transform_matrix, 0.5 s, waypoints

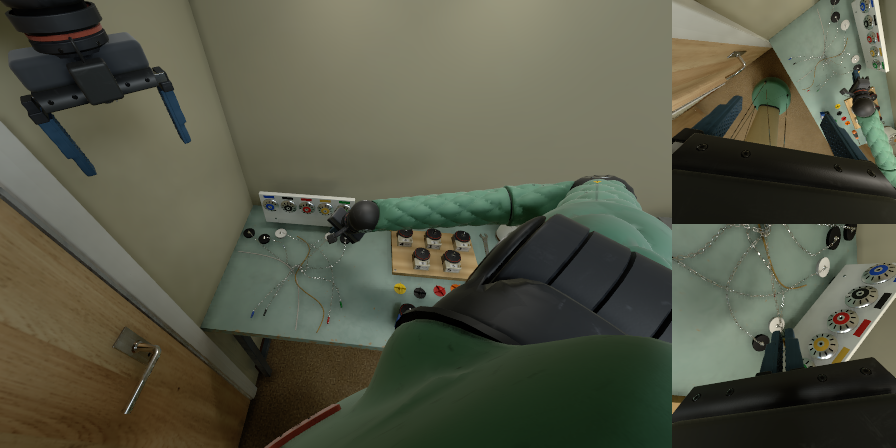R 590 -430 130, 58 5 -81, 77 31 57, 6. L 541 -52 635, 0 0 -100, 0 -100 0, 110. Camera 121 -56 845, 52 -42 -75, -63 -78 0
right matrix: -0.276 0.765 0.582 0.590 0.951 0.307 0.046 -0.430 -0.143 0.566 -0.812 0.130; gripper: 0.006
left matrix: 1.000 0.000 -0.001 0.541 0.000 -1.000 0.002 -0.052 -0.001 -0.002 -1.000 0.635; gripper: 0.110

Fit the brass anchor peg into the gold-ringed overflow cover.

right matrix: -0.348 0.711 0.612 0.598 0.915 0.400 0.055 -0.446 -0.206 0.578 -0.789 0.133; gripper: 0.000
left matrix: 1.000 0.000 -0.002 0.541 0.000 -1.000 0.002 -0.052 -0.002 -0.002 -1.000 0.635
